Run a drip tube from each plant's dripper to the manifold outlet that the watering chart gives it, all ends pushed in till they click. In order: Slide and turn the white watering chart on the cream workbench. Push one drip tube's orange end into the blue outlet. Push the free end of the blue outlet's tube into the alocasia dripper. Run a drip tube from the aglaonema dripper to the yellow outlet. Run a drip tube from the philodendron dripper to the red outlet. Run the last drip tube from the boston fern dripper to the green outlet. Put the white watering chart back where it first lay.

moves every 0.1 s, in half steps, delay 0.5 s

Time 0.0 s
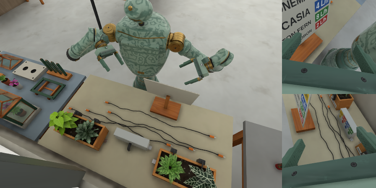C557 R461642389554555436447463424110e376656438 L558655381418557498487484598110e623680423

hold
R501496502 L501496502
R501486502e495478509 L501486502e506480508
R501472502e495462518 L501472502e509462514
R500460504e495452522 L500460504e510450515
R500452504e497446521 L500452504498500501500e511442513
R499446503e499440516 L501446502e512438510
R500442500498500501500e500440513 L500444500e512436505
R500450500e500448513 L500450500e507444505
R498456501e501452515 L500456500e505448506
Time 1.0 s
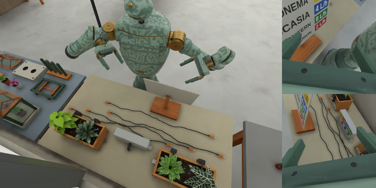C557 R461638389554555436447463424110e376651439 L559651381418557498487484598110e624676424

R498458501e500454513 L500458500e505450506
R500462500e501460511 L498462501e505456506
R500462500e503460510 L500462500e503456505
R500460500e501458511 L500460500e503454507
R501458502e501456511 L501460502e503452507
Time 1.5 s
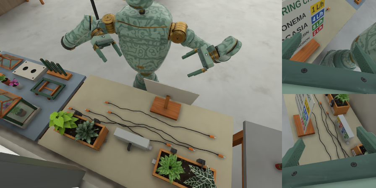C557 R461624389554555436447462424110e376636444 L559637381418557498487485598110e627660427

R501458502e501456511 L501458502e504450505
R500458500e501456511 L500456500e504450505
R499458498e500456509 L499456498e504450505
R500460500e500456509 L500460500e504452505
R500462500502500499500e500460509 L500464500e503456505
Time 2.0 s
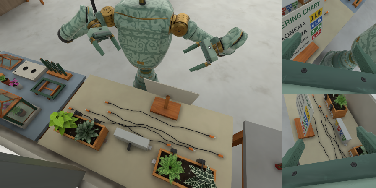C557 R461612389554555436447462424110e376622447 L559625381418557498487485598110e628645429

R498470501e499464512 L500470500e501460506
R499478498e499470512 L500478500502500499500e501468506
R500490500e499484507 L500490500e502484504
Le501496502
hold
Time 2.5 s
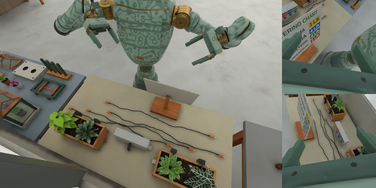C557 R461603389554555436447463424110e376612449 L559616381418557498487485598110e629634430

R500498500
hold
hold
B503503498
B509508494
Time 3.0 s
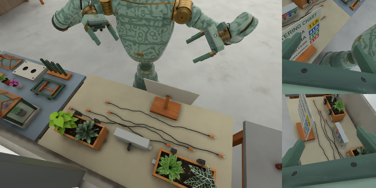C557 R461599388554555436447463423110e376606451 L559612381418557498487484598110e629627431

B516514490
B521519487
L502502495 B525523485
B527524484
B528525483
B526523484
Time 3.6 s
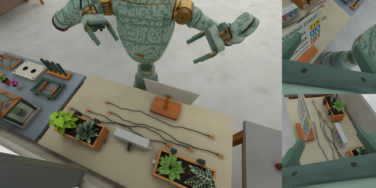C557 R461599387553555436446463424110e377606450 L559612378418557499488484598110e630627428

B522520486
B517515490
B510509494
hold
hold
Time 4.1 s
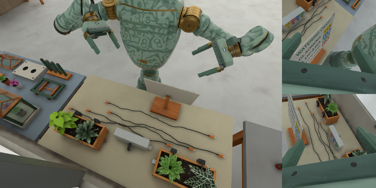C557 R464599370549555433442463428110e384606439 L560612356418557505494484599110e635627400

hold
hold
hold
hold
hold
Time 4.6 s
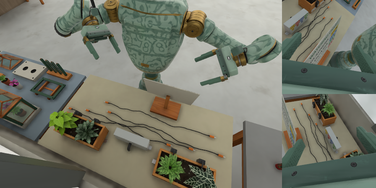C557 R464599365548555432440463429110e386606436 L561612349418557506497484599110e636627392

hold
E511504
E528510
E542515
E538514
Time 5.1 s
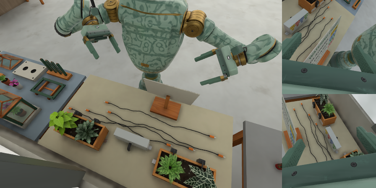C557 R464599366548555431440463429110e386606436 L561612349418557506496484599110e636627392

hold
hold
hold
hold
hold
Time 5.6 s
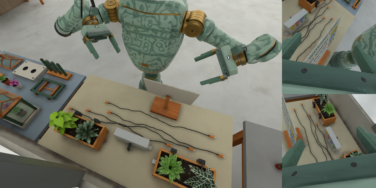C557 R464599366548555432440463429110e386606436 L561612349418557506496484599110e636627392

hold
R498504501499498498497 L500498504497504499500
R485532506495488493500 L496496527491522495500
R470562512491478488496 L493494552483544490500
R457574517487476484500 L489492571483556490500
R453572517482482481495 L490490577489558494500
R452570510480494478500 L494490584499558498500
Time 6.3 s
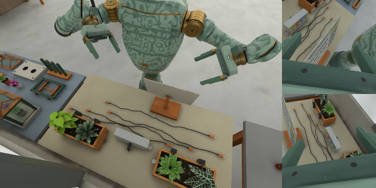C557 R464599366548555431440463429110e386606436 L561612349418557506496484599110e636627392

R451570506481506473495 L497490589509558505500
R449568501482518471500 L496486592521554509500
R449566496485526467496 L495484590531548514500
R455562494492532462500 L492486583543538515500
R459558495496536458496 L487488572549530515500
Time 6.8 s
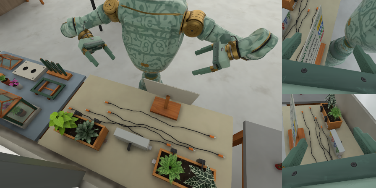C557 R457614369564543436448462423098e383621456 L559610362429564529533494594110e638619389

R466554496498536458500 L479494556555518513500e500512504
R469552497498536458496 L469504542558504511500e499528513
R470550501498536458500 L456522526558490505500e497544519
R472550507498536458497 L447540512555480498500e498550527
R473550508499538460500 L439558503551472493500e498548533
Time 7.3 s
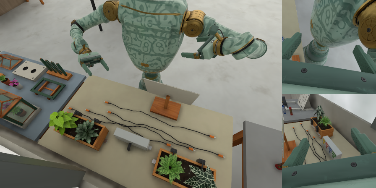C557 R444631369560514421427470439089e386630480 L557607386445547570572483568110e638614387

R473550513500540461496 L437572497544466487500
R472554515501544465500 L439584494536464482500
R472556515503546471496 L446590493528462478500
R471556518506548476500 L453598495521462477500
R468556521509550479497 L457602495516462474500
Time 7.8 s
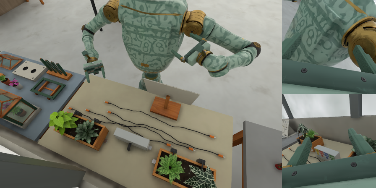C557 R434646370528493404404506472078e401648492 L546613396442500581573455552110e637624392

R466554522515548483500 L465604499513462473500
R466554522521548487496 L472608500509462473500
R466552522524548490500 L479610502505462470500
R466552522529546493497 L486610501501460470500
R466548524533542491500 L495610504495460470500
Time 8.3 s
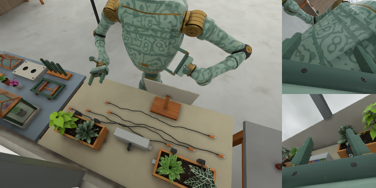C557 R427659374488492401405531509070e414658497 L533634396420492560548432555110e638632401

R467544526537540490497 L504612505492460469500
R470540527538536487500 L514606503485458467500
R474538526541534484496 L521602498480458465500
R481534527542528481500 L529590493473458465500
R489532526542524477496 L533576485470460467500
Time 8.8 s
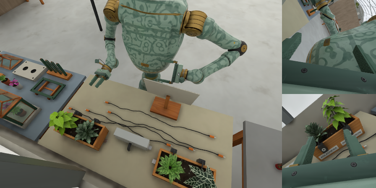C557 R417674380447513416423534554060e432668497 L527662397405510530510421561110e639634414

R498530527543520472500 L538558476464460469500e507488452
R506526521538514472500 L544546463462462468500e498504490
R508514514524508480500 L542536453463464465500e489522521
L538526444464466463500
L534520435465468460500
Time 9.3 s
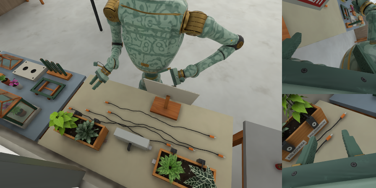C557 R408686390428550452452513587049e451676484 L531692397410541485460439568110e640633423

L529516433469472459500
L518510454483482472500
L506502483494492490500
hold
hold
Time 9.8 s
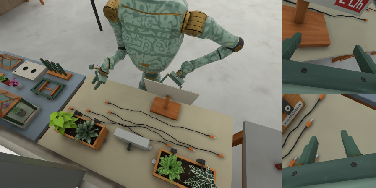C557 R409691395435571473461500592049e460678474 L541702385436552443426480564110e637638425

hold
hold
L501500497
L501498497
L499498498
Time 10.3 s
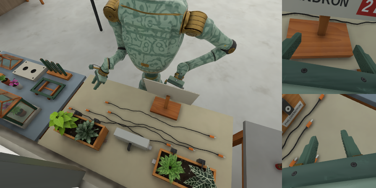C557 R409691394435571473461500592049e460678474 L544703378452553430418500557110e634642428

hold
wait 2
L499506487493488503470
L498512473488476507460
L495516465488474507460
L493520462490478506473
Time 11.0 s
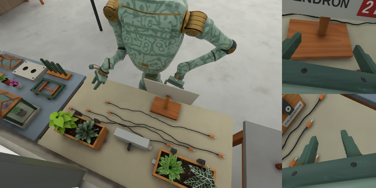C557 R409691394435571472461500592049e460678474 L544703377452553430418500557110e634643428

L488522453493486503500
L481526447496492501500
L480524450
L481520458500500500496
L483516464
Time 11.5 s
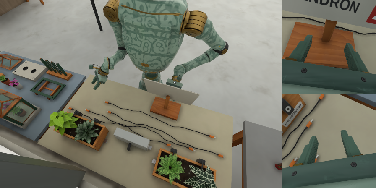C557 R409691394435571472461500592049e460678474 L543707370462544419409500542050e626652435

L486514471
L493508483
hold
hold
L501500502500500500460
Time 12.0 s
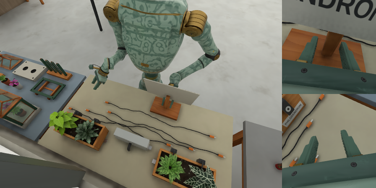C557 R409691394435571472461500592049e460678474 L538713359465542417408500539046e619660431

L500500500500500500460
L500500500500500500462
L500500500501500502500
hold
hold
Re476500505
